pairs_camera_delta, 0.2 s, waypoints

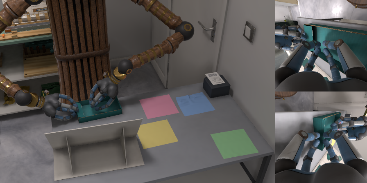R -348 103 1885, 81 25 54, 58 -13 -81, 21, tips 0 -20 179, 22 1 180, 2 21 179, -20 -1 179. L -239 72 1906, -62 72 32, 30 -17 94, 16, tips 0 20 180, 15 0 179, 0 -15 179, -23 1 181. Base. Camera 1296, -1 -78 -62

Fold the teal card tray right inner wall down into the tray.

R: position x=+0 y=+7 z=+6 rotation rx=-0.2 ry=-0.5 rz=+0.8 grip=-15 thumb thumb_x=+0 thumb_y=+1 thumb_z=+0 index index_x=-12 index_y=-8 index_z=-6 middle middle_x=-10 middle_y=-9 middle_z=-5 ring ring_x=+0 ring_y=+1 ring_z=+0 | L: position x=-36 y=+2 z=-15 rotation rx=-3.8 ry=-7.0 rz=+8.7 grip=-12 thumb thumb_x=+0 thumb_y=-8 thumb_z=-1 index index_x=-6 index_y=+0 index_z=+0 middle middle_x=+0 middle_y=+5 middle_z=+0 ring ring_x=+10 ring_y=-1 ring_z=-2 | base forward=+0 left=+0 turn_left=+0.0
